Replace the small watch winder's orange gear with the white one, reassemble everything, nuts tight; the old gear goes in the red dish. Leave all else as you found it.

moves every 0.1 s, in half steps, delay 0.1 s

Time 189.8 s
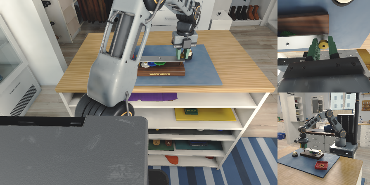C543 R546602422500600501600500495024e503519358

R500504500500528500500
hold
hold
hold
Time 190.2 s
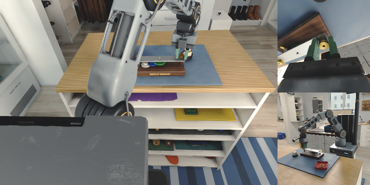C543 R546602422500600501593500463031e503519358

hold
hold
R500502500500450500500
R500502500500400500500
R500502500500380500500
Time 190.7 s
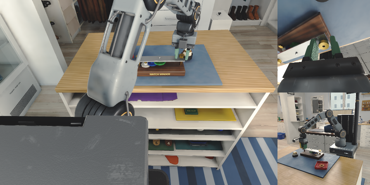C543 R546602422500600501597500476034e503519358

R500502500500378500500
R500502500500378500500
R500502500500378500500
R500502500500378500500
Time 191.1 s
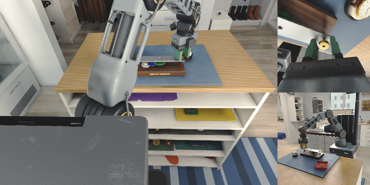C543 R546602422500600501580499560034e503519358

R500502500500378500500
R500502500500378500500
R500502500500378500500
R500502500500378500500
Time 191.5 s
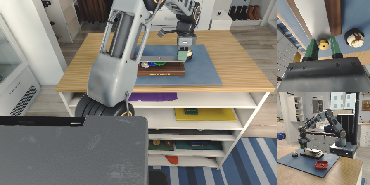C543 R546602422500600501503499600034e503518358

R500502500500378500500
R500502500500378500500
R500504500500378500500
R500504500500378500500
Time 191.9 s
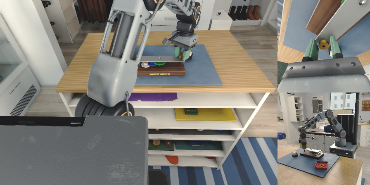C543 R546602422500600501424499564034e503518358

R500502500500378500500
R500502500500378500500
R500502500500378500500
R500502500500378500500
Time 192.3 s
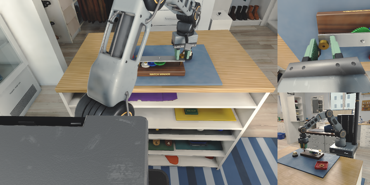C543 R546602422500600501402500480034e503519358

R500502500500378500500
R499502498500378500500
R500502500500386500480
R500502500500428500500
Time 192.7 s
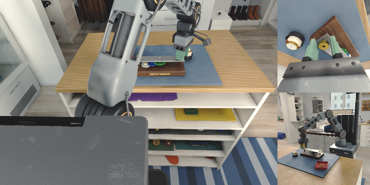C543 R546602422499600501454500411034e503519358

hold
R500502500500496500500
R500502500
hold
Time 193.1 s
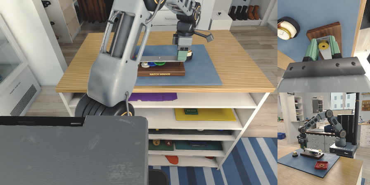C543 R546602422499600500485500401027e503519358

hold
hold
R500502500500508500500
R500502500500550500500
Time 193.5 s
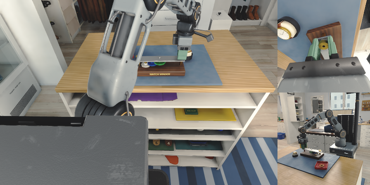C543 R546602422499600501484500401023e503519358

R500504500500596500500
R500502500500618500500
R500502500500622500500
R500502500500622500500
